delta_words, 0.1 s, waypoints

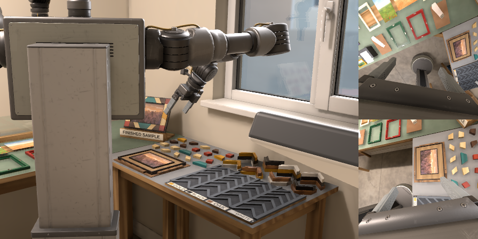R -5 355 1625, -50 83 26, 61 13 78, 110. L -549 121 1698, 0 100 0, 100 0 8, 110. Base. Camera 619, 0 23 97, 100 -2 0

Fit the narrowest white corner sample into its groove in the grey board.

R right 91 down 73 near 28 tipnear 10 cw 30 tipleft 1 L left 1 down 1 near 1 B499500499
